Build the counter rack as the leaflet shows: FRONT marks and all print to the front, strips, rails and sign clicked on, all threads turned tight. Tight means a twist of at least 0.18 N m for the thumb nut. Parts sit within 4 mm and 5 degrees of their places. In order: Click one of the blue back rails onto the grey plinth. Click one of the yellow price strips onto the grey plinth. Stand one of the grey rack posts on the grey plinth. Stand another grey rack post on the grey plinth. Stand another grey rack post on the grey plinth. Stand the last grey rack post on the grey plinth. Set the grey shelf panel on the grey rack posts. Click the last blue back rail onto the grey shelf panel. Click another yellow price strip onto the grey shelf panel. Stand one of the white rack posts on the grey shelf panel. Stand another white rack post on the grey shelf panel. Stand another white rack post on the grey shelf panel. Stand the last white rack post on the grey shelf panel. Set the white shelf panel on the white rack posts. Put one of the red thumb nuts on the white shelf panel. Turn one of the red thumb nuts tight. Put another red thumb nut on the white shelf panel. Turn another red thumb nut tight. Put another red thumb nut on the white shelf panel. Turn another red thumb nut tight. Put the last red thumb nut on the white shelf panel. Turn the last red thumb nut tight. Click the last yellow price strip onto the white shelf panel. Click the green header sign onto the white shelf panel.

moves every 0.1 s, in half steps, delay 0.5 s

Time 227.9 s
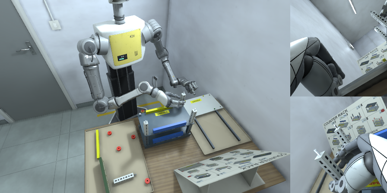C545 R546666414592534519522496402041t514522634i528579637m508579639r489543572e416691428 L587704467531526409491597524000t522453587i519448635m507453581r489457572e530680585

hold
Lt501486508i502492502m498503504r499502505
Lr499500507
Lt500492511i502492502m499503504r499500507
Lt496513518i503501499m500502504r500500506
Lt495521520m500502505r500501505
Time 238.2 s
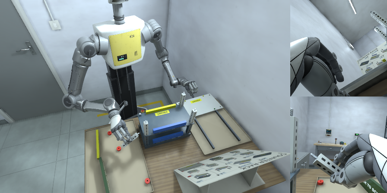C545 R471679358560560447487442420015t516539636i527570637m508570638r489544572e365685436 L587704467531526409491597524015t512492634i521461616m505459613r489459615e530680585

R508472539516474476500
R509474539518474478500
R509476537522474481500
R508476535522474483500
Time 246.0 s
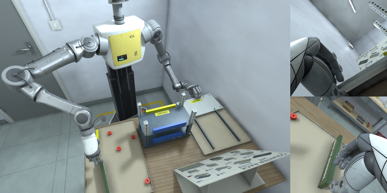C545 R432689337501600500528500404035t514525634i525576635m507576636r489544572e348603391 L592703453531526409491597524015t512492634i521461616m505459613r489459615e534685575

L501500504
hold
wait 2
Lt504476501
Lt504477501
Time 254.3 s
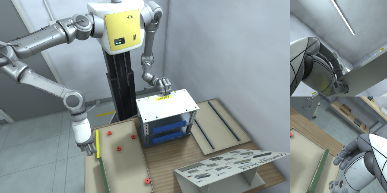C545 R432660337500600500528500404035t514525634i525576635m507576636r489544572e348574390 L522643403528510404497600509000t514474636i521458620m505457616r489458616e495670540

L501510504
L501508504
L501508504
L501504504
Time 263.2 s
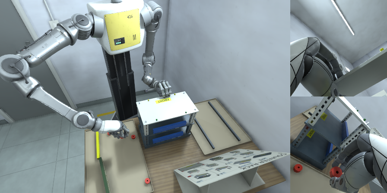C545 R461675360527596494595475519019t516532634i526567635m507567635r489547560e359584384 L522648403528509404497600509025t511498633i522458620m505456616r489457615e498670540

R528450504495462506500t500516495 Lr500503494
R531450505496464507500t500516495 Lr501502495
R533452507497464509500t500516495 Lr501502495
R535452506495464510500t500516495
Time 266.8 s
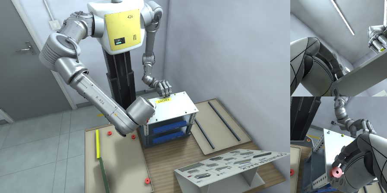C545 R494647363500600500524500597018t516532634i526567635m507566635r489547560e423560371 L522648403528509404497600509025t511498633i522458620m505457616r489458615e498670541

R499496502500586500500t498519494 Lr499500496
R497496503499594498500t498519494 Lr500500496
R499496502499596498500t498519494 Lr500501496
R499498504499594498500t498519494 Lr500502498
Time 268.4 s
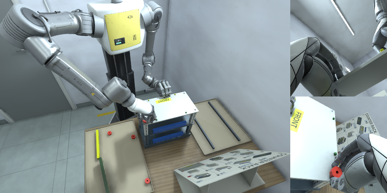C545 R493646363500600500599500486018t516532634i526566635m507567635r489547560e402540375 L521648403528509404497600509025t511498633i522458620m505457616r489459617e498671541

Rt498519494 Lr500503500
Rt498519494 Lr501504501
Rt498519494 Lr501505501
Rt499514496i498494498m500493497 Lr501504501
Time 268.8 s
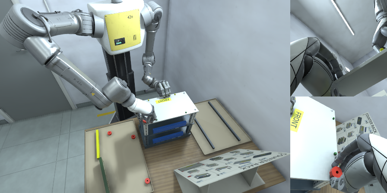C545 R493646363500600500599500486018t516532634i526566635m507566635r489547560e402540375 L522648403528509404497600509025t511498633i522458620m505457616r488458613e498671540

R501496504500498500500t499505499i499498499m500498499
R502494501500494500500t500499500i501500500m500501500 Lr501503497
R502492501500478500500i501500500 Lr500502495
R501494502498458501500i500501500m500501500 Lr500501496
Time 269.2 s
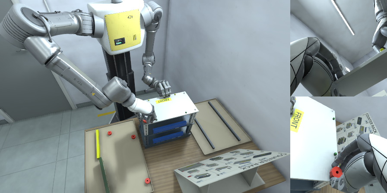C545 R493646364500600500599500486018t516532634i526566635m507566635r489547560e403540375 L522648403528509404497600509025t511498633i522458620m505457616r489459615e498671541

R501496502500430500500t500500499 Lr500500496
R501496502500406500500t500498500i500503500m500503500 Lr499501496
R501496502500396500500t499495500i500506500m500506500r500499503e544554485 Lr499502496
R502496501500394500500r500497506 Lr499503498
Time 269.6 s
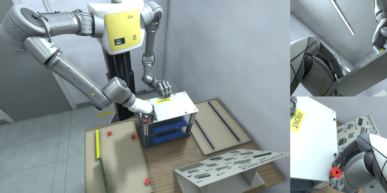C545 R493646364500600500600500490021t515530634i527567635m507568635r489547560e402540375 L522648403528509404497600509025t511498633i522458620m505457616r489459617e498671541

R506494505501392502500t500498500i499504500m500504500r500497507 Lr500503500
R504498505501392502500r500498507 Lr501504501
R504498505501392502500 Lr501505501
R501498504501392502500r500500503 Lr501505501
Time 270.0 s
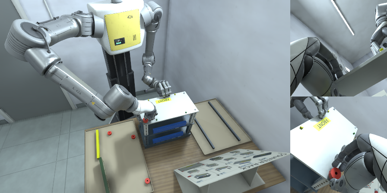C545 R493645363500600499590500544025t515529634i527570635m507570635r489547560e401550372 L521648403528509404497600509025t511498633i522458620m505457616r489458613e498671541

R503498503499392502500 Lr501504499
R503498503499394502500e606506527 Lr501503497
R502498506499394502500 Lr500502495
R502498506499392502500 Lr500500496
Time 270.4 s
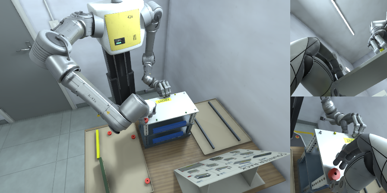C545 R493645363501600500533500594033t515526634i526575635m507575635r489543569e416557371 L522648403528509404497600509025t511498633i522458620m505457616r489459615e498670541

R501500504497392503500 Lr500500496
R499498504497392503500 Lr500501496
R499498504498392501500e539456526 Lr500502496
R499500504498392501500 Lr500504498
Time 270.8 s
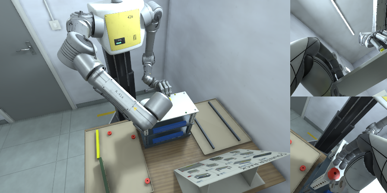C545 R494645363501600501458500591033t515526634i526575635m507575635r489544571e436561374 L522648403528509404497600509025t511498633i522458620m505457616r489459617e498670541

R499500502498392501500 Lr500505499
R499500502498392501500 Lr499506500
R499500502498392501500 Lr500506500
R499500502498392501500e486446510 Lr500505501
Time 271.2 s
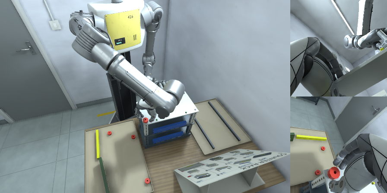C545 R494645364501600501406500535033t515526634i526575635m507575635r489544571e448556379 L522648403528509404497600509025t511498633i522458620m505457616r489457613e498670541

R498500501498392501500 Lr501504499
R498500501500394500500 Lr501502497
R498502501500394500500 Lr500499497
R498500501499400498500e451466496 Lr500497498
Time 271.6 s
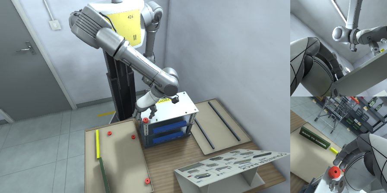C545 R494645364500600501409500459033t515526634i526575635m507575635r489544571e450545383 L522648403528509404497600509025t511498633i522458620m505457616r489459615e498671541

R497500503499436498500 Lr500498498
R497498505 Lr500500497
R499498504500498500500 Lr501502496
Lr501504497
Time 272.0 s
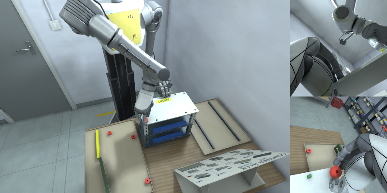C545 R494646364499600500464500407033t515526634i526575635m507575635r489544571e445534384 L522648404528509404497600509024t511498633i522458620m505457616r489459617e498670541

Lr500505499
Lr501507499
Lr500508499
R498500501 Lr500507499
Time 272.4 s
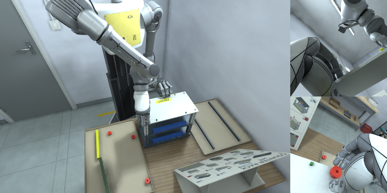C545 R493646364500600500502500400033t515526634i526575635m507575635r489544571e438529384 L522648403528509404497600509025t511498633i522458620m505456616r489457614e498670541

R498500499
R499500498 Lr499504497
Lr499502495
Lr500499497
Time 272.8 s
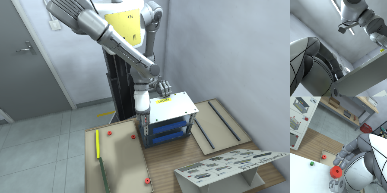C545 R493646364500600500501500400033t515526634i526575635m507575635r489544571e438529384 L522647403528509404497600509025t511498633i522458620m505457616r489459615e498670541

Lr500497498
Ri500499500m500499500 Lr500498497
Rt501504500i500496500m500496500 Lr500499498
Ri500495500 Lr500501500
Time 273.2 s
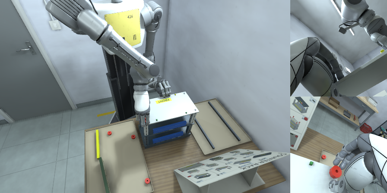C545 R493646364500600500501500400033t515526634i526575635m507575635r489544571e438529383 L522647404528509404498600509024t511498633i521458620m505457616r489460616e498670541

Ri500495500m500496500 Lr500501502
Rt500503500i500496500m500496500
Ri500499500m500496500 Lr500502502
Rt500503501i500501500 Lr501504502
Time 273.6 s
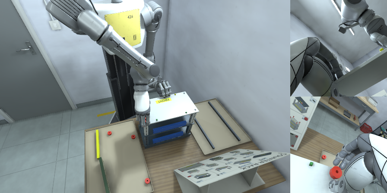C545 R493646364500600500501500400032t515526634i526574635m507575635r489544571e438529383 L522648403528509404497600509025t511498633i522457620m505456616r489457612e498670541

Rt500503501i500501500m499500500 Lr501504501
Rt500508498i499494499m499496499r500500499 Lr501504499
Rt501514495i499490498m499492497r500500497 Lr501504495
Rt500509496i499492498m500493497 Lr500503495
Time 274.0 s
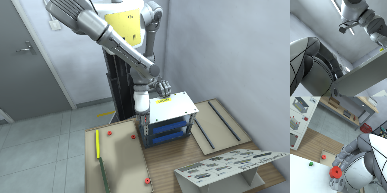C545 R493646364500600500501500400023t515531634i526569636m507569635r489544571e438529383 L522648403528509404497600509025t511498633i522457620m505456616r489458614e498670541

Rt501512497i499491498m500492498r500500497 Lr500502495
R499498502500502500500t501515496i498491498m500493498r500500497 Lr500502495
R499498504500512500500t501518495i498490497m500492497r500500497 Lr499502495
R499498504500526500500t501516495i499491497m500493497r500500497 Lr499503495
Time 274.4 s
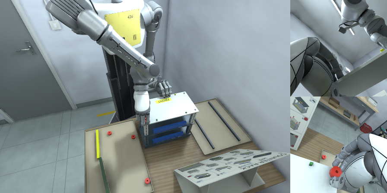C545 R493646364500600500501500400019t516533634i526569636m506568635r489544570e438529383 L522648403528509404497600509025t511498633i522458620m505457616r489458618e498670541

R501500502500556500500t500512497i499493498m500495498r500501497 Lr499503497
R501500502500588500500t500510497i499494498m500496498r500501497 Lr500504499
R503500503500604500500t500509498r500501497 Lr501504501
R503500503501608502500t500509498i499495499m500496499r500501498e546552501 Lr501505501
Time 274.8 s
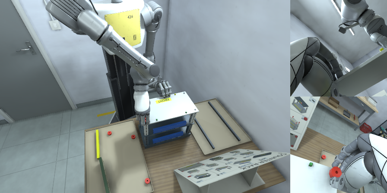C545 R493646364500600500500500400018t516533634i526568636m506566635r489544566e438529383 L522648403528509404497600509025t511498633i522458620m505457616r489458614e498670540

R501500504501608502500t500510498 Lr501504501
R501500502500608500500t500510497r500502499
R501500502500608500500t500508498m500496498 Lr501503497
R500500500502608499500t500505499i499495499m500497499 Lr500502495
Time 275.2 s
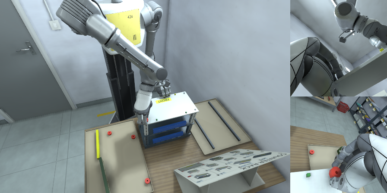C545 R493646364500600500454500411018t516532634i526567636m507566635r489545562e444533384 L522648403528509404497600509025t511498633i522458620m505457616r488459613e498670540

R498500501502608499500t499504499i499496499r500499501e496554487 Lr500501496
R498500501499608498500t499504499i499497499m500498499r500499503 Lr500500496
R498500501499608498500t499503499r500498504 Lr499501495
R498500501500608500500t499503499r500499504 Lr499502496
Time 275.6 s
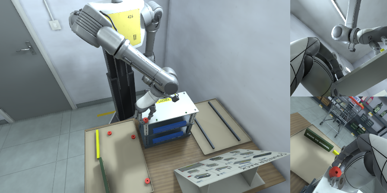C545 R493646364500600500405499470019t516533634i526568636m507567636r489546560e451544383 L522648404528509404497600509025t511498633i522458620m505457616r489459617e498670541

R498500499502608499500t500506498 Lr499504498
R498500499499608498500t500509498i500496499m499497499r500500501 Lr500504501
R496500499499608498500t500513496i499494498m499495498r500501498 Lr501506500
R496498501499608498500t501516496i499492498m499493498r500501497e407498475 Lr501506500
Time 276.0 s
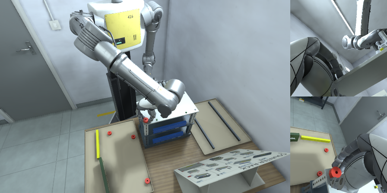C545 R494646364500600500411500546020t515531634i526568636m507567635r489546562e450555380 L522648403528509404497600509025t511498633i522458620m505457616r489457614e498670541

R496498501501608498500t501515496 Lr501505500
R498500501501610498500t500515496r500501497e400480486 Lr501504499
R498500501499610498500t500513497i499493498m500496498 Lr501503497
R496498501499608498500t500510497i499495498m500497498 Lr500502495
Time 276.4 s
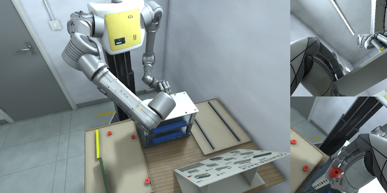C545 R494646363499600500469500595019t515532634i526567636m507567635r489545565e439562375 L522648403528509404497600509025t511498633i522458620m505457616r488459614e498670541

R497498503499608498500t499508498i499496499m500498499 Lr500500497
R497500503499608498500t499506499i499497499m500499500 Lr500499497
R499498502498610499500t499508498i499495499m500497499r500499501 Lr500500496
R499498504498604499500t500510498 Lr500501496
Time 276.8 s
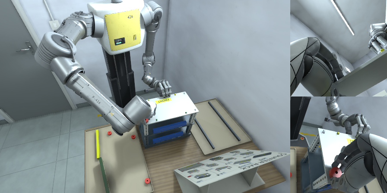C545 R494646363499600500545500589018t516532634i526567636m506565635r489546561e419559371 L522648403528509404498600509024t511498633i522458620m505457616r489459617e498670541

R499498504497570497500t499509498r499500500 Lr500503497
Rt499508498r500501499 Lr500504500
Rt499506498i499496498m500498499 Lr500506500
R499500502500500500500t499505499i499496499r500499501 Lr499507500
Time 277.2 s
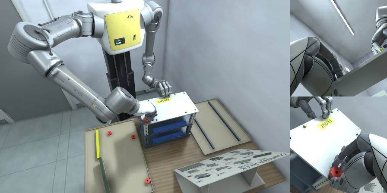C545 R493646363499600501595501532019t515532634i526568636m506566635r489547560e402551372 L522648403528509404497600509025t511498633i522458620m505457616r489457615e498670541

Rt499504499i499497499m500499500r500499502 Lr500506500
Rt499508498i499495499m500497499r500499502
Rt500506498i499496499m500498499 Lr501503498
R501498504498498501500t500501500i500499500m500499500r500500499 Lr501501496
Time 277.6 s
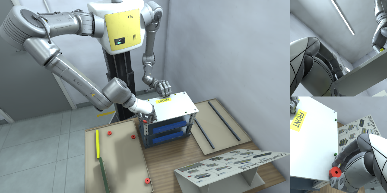C545 R493646363500600500600500491019t515532634i526568636m506566635r489547560e402541374 L522648403528509404497600509025t511498633i522458620m505457616r489458614e498670540

R501498502500490500500t500499500i500501500m500501500 Lr500499497
R501496502500474500500t500499500 Lr500498498
R499496502500454500500t500499500i500501500m500501500 Lr500499497
R499496502500426500500t500499500i500501500m500502500 Lr500500497
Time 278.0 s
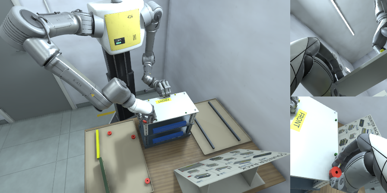C545 R493646363500600500600500491019t515532634i526568636m506567635r489546562e402541374 L522647403528509404498600509024t511498633i522458620m505457616r489460617e498670541

R501496502500404500500t499496500i500504500m500504500 Lr500502497
R502496501500394500500t499495500i500507500m500508500r500499503 Lr500504500
R505496503500394500500t499497500i500505500m500508500r500499506e581542491 Lr500506501
R504496505501392502500m500504500r500499506 Lr500507500
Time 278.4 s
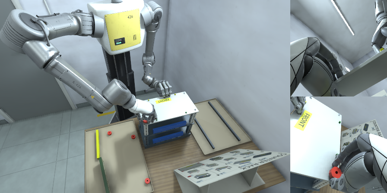C545 R493646363500600500600500504022t515530634i526569636m506568635r489546561e401543374 L522648403528509404497600509025t511498633i522458620m505457616r489457615e498670541

R504496505501392502500m501500500r500499506 Lr499506500
R503496503501394502500m500498500r500499504 Lr500505498
R505498503499394502500 Lr500504496
R506498505499392502500r500500501e610506526 Lr500502495
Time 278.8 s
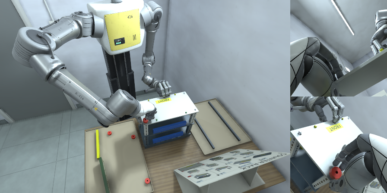C545 R493646363501600499575500566032t515526634i526575636m506574635r489545563e404555371 L521648403528509404497600509025t511498633i522458620m505457616r489458614e498670541

R504498505499392502500r500500501 Lr500499497
R502498506499392502500 Lr500498497
R501498504496392501500 Lr500499497
R501496504496394501500 Lr500501497
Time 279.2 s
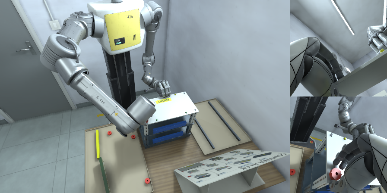C545 R493645363501600501507499600034t515526634i526576636m507575636r489543570e423561371 L521647403528509404497600509025t511498633i522458620m505457616r489460617e497670541

R499496504497392503500 Lr501502499
R499498504499392502500e537454525 Lr501504502
R501500502498392501500 Lr501506500
R501500502498392501500 Lr501507499
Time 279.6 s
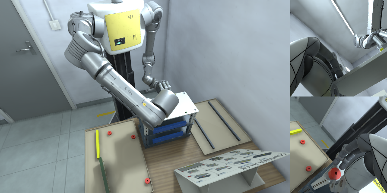C545 R493646363501600501435500576033t515526634i526576636m507575636r489543571e441561376 L522648403528509404497600509025t511498633i522458620m505456616r489457614e498670541

R499500502498392501500 Lr500507498
R499500502498394501500e489446512 Lr500506497
R498500501498394499500 Lr499505495
R498500501500394500500 Lr499502495
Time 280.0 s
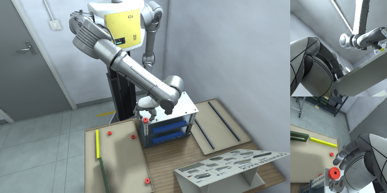C545 R493645364500600501400500509033t515526634i526576636m507575636r489543571e450553380 L522648403528509404497600509025t511498633i522458620m505457616r489458615e498670541

R499500502500394500500 Lr500500497
R501500502499394498500e453460497 Lr500499497
R499500502499406498500 Lr500499497
R497498503500446500500 Lr500500497
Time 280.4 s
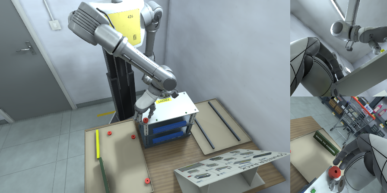C545 R493646364500600500423500436033t515526634i526576636m507575636r489543571e449542383 L522647404528509404498600509024t511498633i522458620m505457616r489460617e498670541

Lr501502499
R501498502 Lr501503502
Lr501505501
Lr500506500
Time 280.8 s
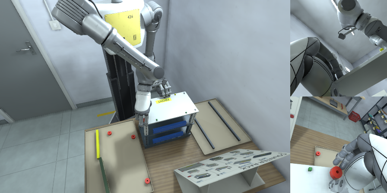C545 R493647363500600500489500401033t515526634i526576636m507575636r489543571e441532383 L522648403528509404497600509025t511498633i522458620m505457616r489458614e498670540

Rt500501500i500497500m500499500 Lr500506499
Rt501504500i500493499m500495500 Lr500505498
Rt501505500i500493499m500495500 Lr499504496
Rt501505500i500494500m500495500 Lr499502495
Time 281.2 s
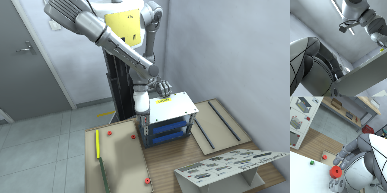C545 R493646364499600500505500400033t515526634i526576636m506575636r489543571e437530383 L522648403528509404497600509025t511498633i522458620m505457616r489458615e498670541

Rt501504500i499500500m500496500 Lr500500496
R501498502t500503499i499498499m500498499 Lr500499497
Rt501512496i499494497m500495497r500500498 Lr500500496
Rt501519494i499489497m500492496r500500497
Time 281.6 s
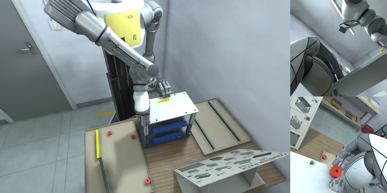C545 R493646364499600500504500400027t515528634i526571636m506572636r489543571e437530383 L522648403528509404497600509025t511498633i522458620m505457616r489460617e498670541

Rt501519494i499489497m500492497r500500497 Lr501502499
Rt501519494i498489497m500492497r500500497 Lr501504502
Rt501520493i498487496m499490496r500500497 Lr501506500
R501498504500510500500t501521493r500500497 Lr501507499
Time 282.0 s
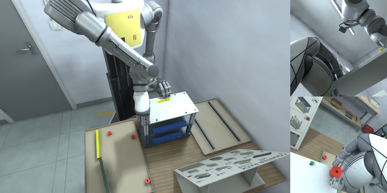C545 R493647364499600500504500400021t516532634i525570635m506568635r489543571e437530383 L522648403528509404497600509025t511498633i522458620m505457616r489458614e498670540

R501498504500522500500t501521493r500501497 Lr500507499
R501498502500550500500t501521492i498487496r500501497 Lr500506498
R501498502500582500500t501522492i497486496r500501497 Lr499504496
R502498501500602500500t501521493m500491497r500501497 Lr499501496
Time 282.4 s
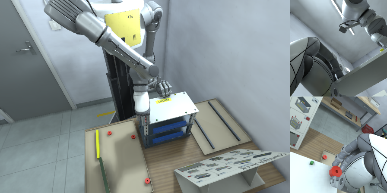C545 R493647364499600500504500400017t516534633i526569635m507567634r489544567e437530383 L522648403528509404497600509025t511498633i522458620m505457616r489458615e498670541

R503498503500608500500t501520493i498487496m500492497e549546504 Lr500498497
R501498504501608502500t501518494i499489497m500493498r500501499 Lr500498498
R501498504501608502500t500516495i499491497m500495498r500501499 Lr500499497
R501498502500608500500t500513496i498492498
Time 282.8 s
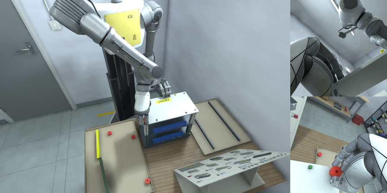C545 R493647364500600500478500402017t516534633i526569635m506566634r489544563e440532383 L521647404528509404498600509024t511498633i521458620m505457616r489460617e498670541

R498500501500608500500t499510497i498493498m500496498 Lr501502499
R498500501500608500500t499509497m501497498 Lr501503501
R498498501500608500500t499509498m501497499 L499500502r501505501
R498498501500608500500t499511497e480550483 Lr500506500
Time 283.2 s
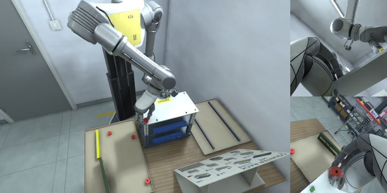C545 R493647364500600500416500445017t516534634i527568636m506566635r489546561e449541383 L522648403528509404497600509025t511498633i522457620m505456616r489457614e498670540

R498500501501606498500t500515495i498491497m499495498 Lr500506499
R498500501501606498500t500514496 Lr500506497
R498498501499608498500t500514496m500494498 Lr499505495
R498498501500608500500t500516495i499490497m500494498 Lr499503494
